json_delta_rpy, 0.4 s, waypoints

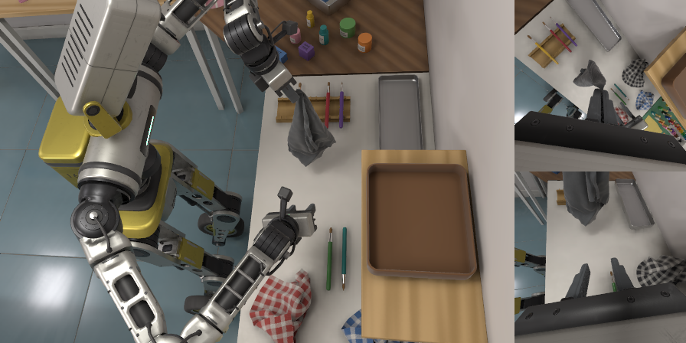R 432 -79 179, 20 66 -72, 97 -1 26, 39. L 417 109 387, 35 0 -94, 53 -82 20, 2. Base. Camera 549 -502 1222, -20 44 -88, 98 10 -17

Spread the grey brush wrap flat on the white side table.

{"right": {"position": {"x": 0.2, "y": 0.0, "z": 0.1}, "rotation": {"roll": -0.1, "pitch": 0.0, "yaw": 0.0}}, "left": {"position": {"x": 0.0, "y": 0.0, "z": 0.1}, "grip": 0.04}}
